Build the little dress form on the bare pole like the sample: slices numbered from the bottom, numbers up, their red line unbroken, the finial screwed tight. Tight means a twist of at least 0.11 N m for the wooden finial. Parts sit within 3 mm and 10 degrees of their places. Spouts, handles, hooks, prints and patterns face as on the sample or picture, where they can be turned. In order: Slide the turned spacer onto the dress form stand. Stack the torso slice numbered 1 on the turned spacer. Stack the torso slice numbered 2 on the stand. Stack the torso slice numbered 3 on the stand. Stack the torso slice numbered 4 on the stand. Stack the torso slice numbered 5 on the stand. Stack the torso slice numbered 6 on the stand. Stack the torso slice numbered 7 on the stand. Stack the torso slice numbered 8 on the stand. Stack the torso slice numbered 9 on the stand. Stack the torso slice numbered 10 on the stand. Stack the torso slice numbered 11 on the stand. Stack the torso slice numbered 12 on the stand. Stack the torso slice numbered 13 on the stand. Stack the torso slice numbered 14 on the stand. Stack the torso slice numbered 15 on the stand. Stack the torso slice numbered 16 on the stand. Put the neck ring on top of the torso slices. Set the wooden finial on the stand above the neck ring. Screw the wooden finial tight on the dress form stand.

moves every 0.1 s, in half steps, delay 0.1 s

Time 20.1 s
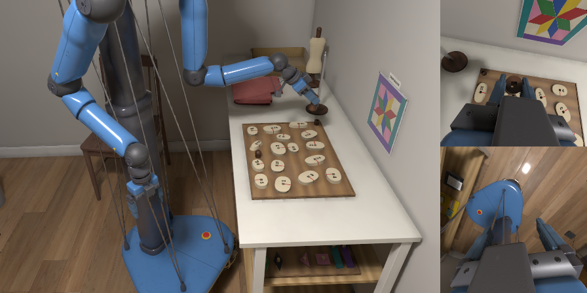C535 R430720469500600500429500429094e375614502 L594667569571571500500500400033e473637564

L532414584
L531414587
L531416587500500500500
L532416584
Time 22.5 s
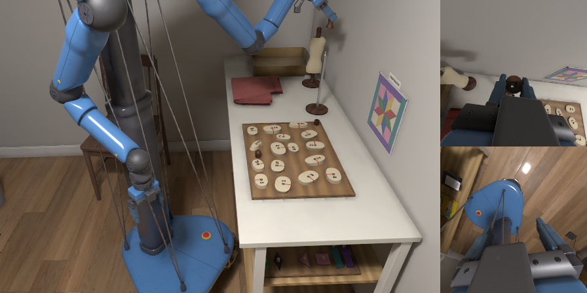C535 R430727469500600500429500429094e375619501 L618609634571571499498500400033e529620600

R500542500e500540500 L500540500e500540500
R500536500e498538501 L500536500e501538502
R500536500e498538501 L500536500e501538502
R500540500e500540500 L500538500e500540500
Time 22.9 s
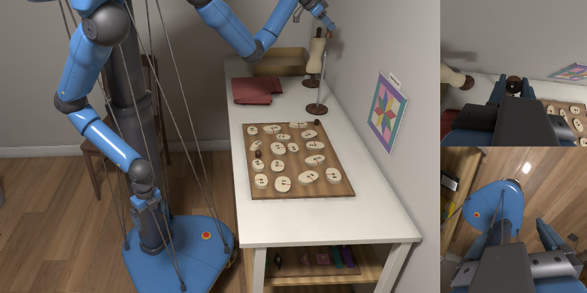C535 R430737469500600500429500429094e376629501 L618619634571571499498500400033e529629600

R500540500e500540500 L500540500e500540500
R500538500e500540500 L500540500e500540500
R500538500e498538501 L500538500e501538502
R500534500e496536502 L499532498e503536503
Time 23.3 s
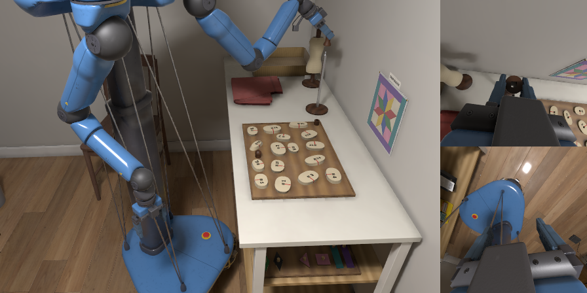C535 R430746469500600500429500429094e376638501 L618628634571571499498500400033e529638600

R498522501e495530504 L497520499e506530504
hold
L500500500
hold
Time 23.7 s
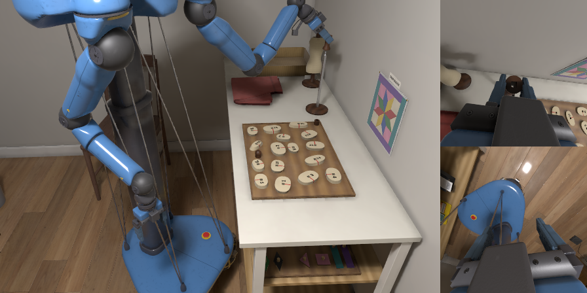C535 R430750469500600500429500429094e375644502 L618631634571571499498500400033e529644600

hold
hold
L498510501
L497520503
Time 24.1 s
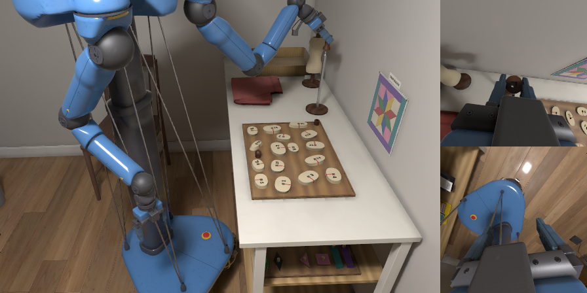C535 R430750469500600500429500429094e375644501 L618632634571571499498500400033e529644600

L497524503
L498522501
L500524500
L500524500
